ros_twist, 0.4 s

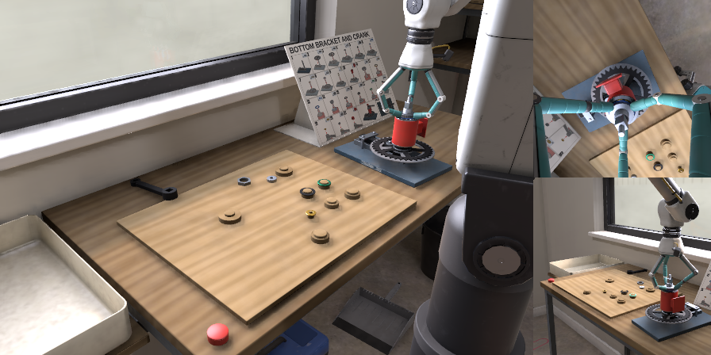R 156 -697 116, 1 1 -100, -5 100 1, 33, tips 0 -22 166, 19 10 166, -20 14 167. Base. Camera 72 459 532, 33 -82 -46, -93 -38 0

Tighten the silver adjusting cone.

twist: {linear: {x: 0.000, y: 0.000, z: 0.000}, angular: {x: 0.00, y: 0.00, z: 0.00}}
gripper: {position: 0.035}
thumb: {thumb_x: 0.000, thumb_y: -0.028, thumb_z: 0.011}
index: {index_x: 0.041, index_y: 0.002, index_z: 0.016}
middle: {middle_x: -0.041, middle_y: 0.039, middle_z: 0.028}
cmd_vel: {linear: {x: 0.000, y: 0.000}, angular: {z: 0.000}}
